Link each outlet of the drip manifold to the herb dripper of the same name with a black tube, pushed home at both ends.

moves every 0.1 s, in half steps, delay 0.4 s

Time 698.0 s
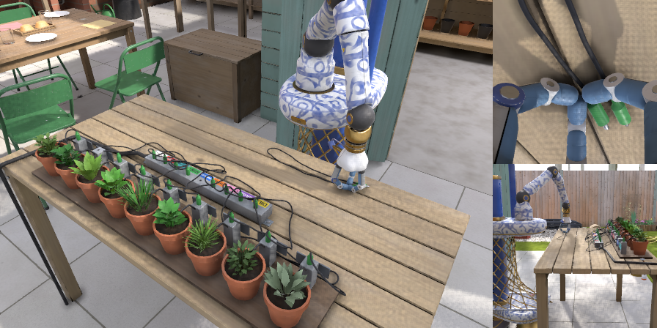C536 R578682471500600500600500504003t500494634i513508631m495505634e567549512

R500480500t500507496i497499499
R497468502
R495460503
R492456503
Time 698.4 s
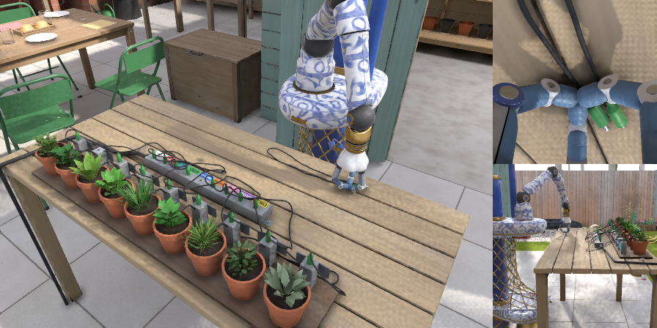C536 R578682471500600500600500504000t500495633i510505629m496505633e568549512

R492464503t500506495m508492492
R497480502
Rt500503498i501501501m503495497
Rt500502498
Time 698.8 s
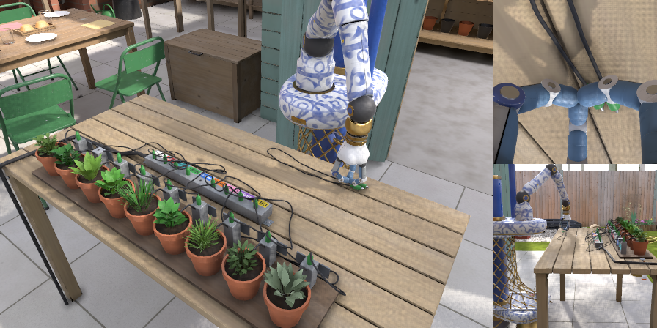C536 R578675472500600500600500504000t500496633i510506630m496506634e567545515

Rt500502498m503496497
Rt500502498m503496497
Rt500502498
R498502504t500499498i501501501m500498497
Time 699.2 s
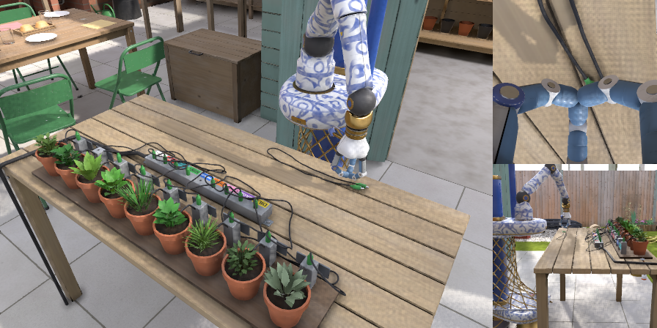C536 R577671472500600500600500504000t500495633i511506630m496506634e565542518

R493504510t500492499i504502501m493502498e507498503
R489506515t500485500i506504502m487506500e505496504
R489506515t500485500i506504501m486507500e498496504
R488506514m490505501e495498503
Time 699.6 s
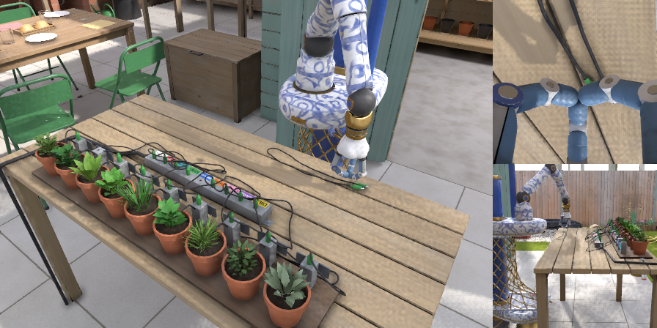C536 R577672472500600500600500504001t500494633i511506631m496506633e565542518

R489506515t500497500m495502500e497498502
R494504512e496498501
hold
Rm500499500
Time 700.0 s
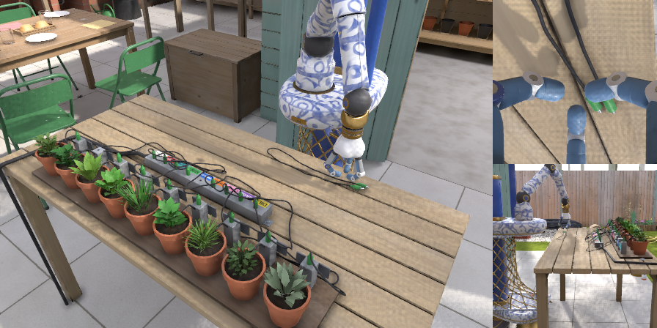C536 R575673475500600500600500504024t500479633i517510632m484511632e566541519

hold
Rt500501500
R502500496t500502500i499499500m502498500
R509502491t500508495i490494493m511494493
